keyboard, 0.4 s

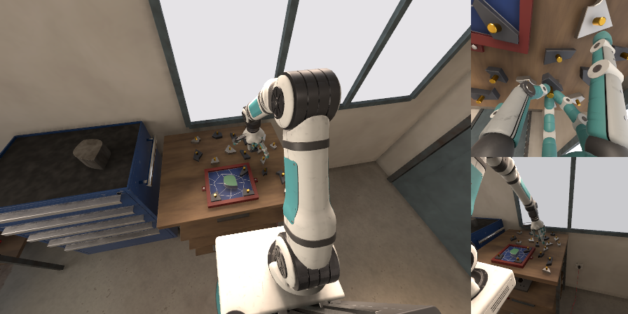R 100 703 627, 12 98 16, 48 -20 85, 6, tips 0 -12 146, 99 -33 140, 7 9 147, -6 8 146, -90 -29 145. Base. Camera 804, 0 79 62, 100 0 0

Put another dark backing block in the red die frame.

> a32 r1 s104 k1 e19 j1 x6
